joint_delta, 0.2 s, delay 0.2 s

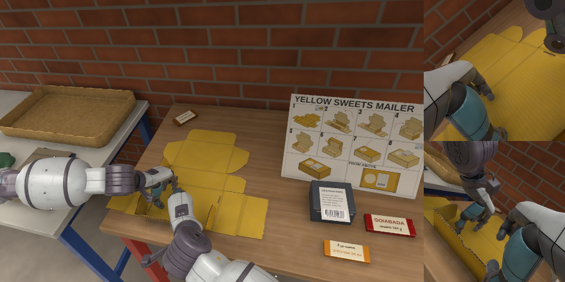R joints 55 50 -54 132 13 -58 50, 612 -67 106, 34 16 -93, 84 39 37, 26, tips 24 26 134, 25 91 135, 9 54 93. L joints 92 40 -91 107 34 -63 68, 719 57 23, 1 0 -100, -98 20 -1, 39, tips 22 -17 153, 21 -99 155, 9 -54 93. Torso joints 471. Base. Camera 239 -357 835, 66 28 -69, 28 -95 -12

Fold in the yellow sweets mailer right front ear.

R442446487491355423580501t500500500i500500500m500500500 L492495495490491505503506t503503501i499493500m500500500 T499 B500500500
